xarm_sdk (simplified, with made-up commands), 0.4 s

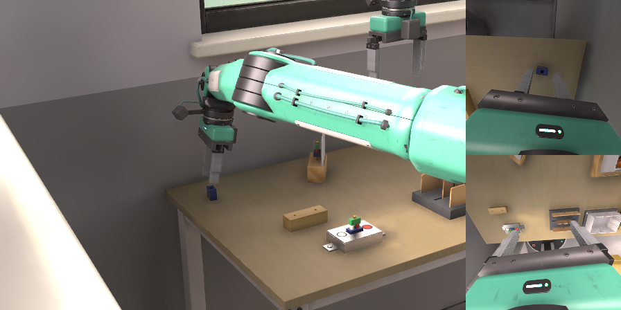R 572 -57 276, 0 0 -100, 0 -100 0, 110. L 819 251 57, 4 17 -98, 97 -24 0, 43. Camera -369 907 597, 80 -48 -34, -53 -85 -5
right.set_servo_cartesian([572.1, -57.2, 276.2, 179.9, 0.1, 0.0])
right.set_gripper_position(850)
left.set_servo_cartesian([819.3, 251.1, 56.8, -179.7, -10.3, 76.0])
left.set_gripper_position(331)

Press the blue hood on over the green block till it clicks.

right.set_servo_cartesian([572.0, -57.0, 276.3, 179.9, 0.1, 0.0])
left.set_servo_cartesian([817.1, 250.6, 44.6, -179.7, -10.2, 75.5])
